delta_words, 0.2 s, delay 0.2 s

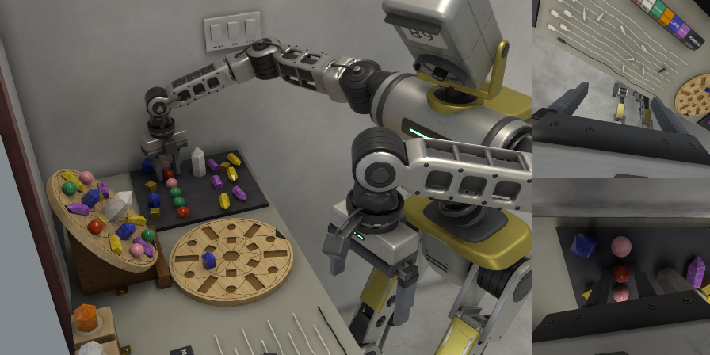R -290 899 1368, 0 100 0, 84 0 54, 40. L 118 598 608, 0 100 0, -60 0 80, 110. Base. Camera 1728, -2 56 83, 100 3 0

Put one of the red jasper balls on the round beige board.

R down 2 tipaway 0 close 40 L right 0 B500500500
